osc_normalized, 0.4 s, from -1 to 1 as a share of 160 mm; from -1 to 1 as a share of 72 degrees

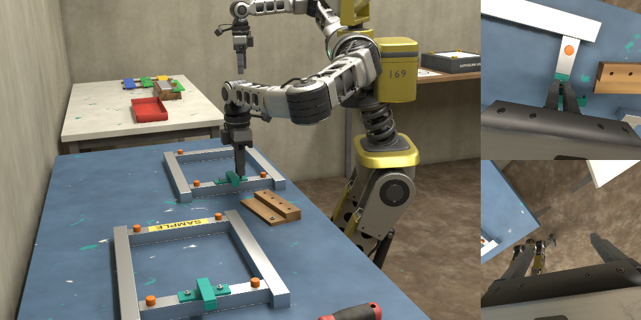R 403 -405 228, 0 0 -100, 0 -100 0, 110. L 362 255 58, 0 0 -100, -32 95 0, 9. Base. Camera 221 1638 533, 10 -95 -31, -100 -9 -5

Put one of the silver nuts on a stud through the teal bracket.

[0.000, 0.000, 0.000, 0.000, 0.000, 0.000, -1.00, -0.001, 0.000, -0.033, 0.000, 0.000, 0.000, 0.99, 0.000, 0.000, 0.000]
